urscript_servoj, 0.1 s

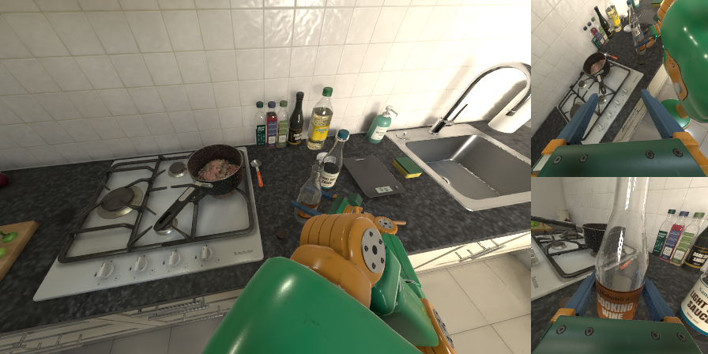R joints -49 2 66 97 130 -64 81, 197 -405 1008, 98 -4 -17, -4 -100 1, 65. L joints 101 56 -37 116 -49 90 -19, 260 68 1307, 17 -73 -67, -95 7 -31, 80. Torso joints 896. Camera 96 -65 1464, 39 -55 -74, -82 -58 0
servoj([-0.8509, 0.0331, 1.1559, 1.6929, 2.2672, -1.1108, 1.4212]) # right
rq_move(48) # right
servoj([1.7707, 0.9741, -0.6381, 2.0259, -0.8583, 1.5754, -0.3248]) # left
rq_move(0) # left
set_torso([0.896])

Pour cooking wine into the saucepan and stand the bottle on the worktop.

rq_move(79) # right
